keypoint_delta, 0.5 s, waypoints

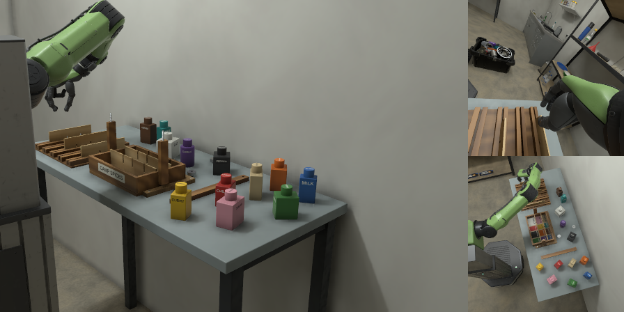R -579 403 1676, -9 100 -2, -98 -9 -20, 21, tips 15 29 124, 23 65 126, 6 65 125, -10 40 66. Base. Camera 557, 1 32 95, 100 -4 0

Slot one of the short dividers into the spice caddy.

R507513558497499466500501509t500500500i500500500m500500500r500500500 B500500500
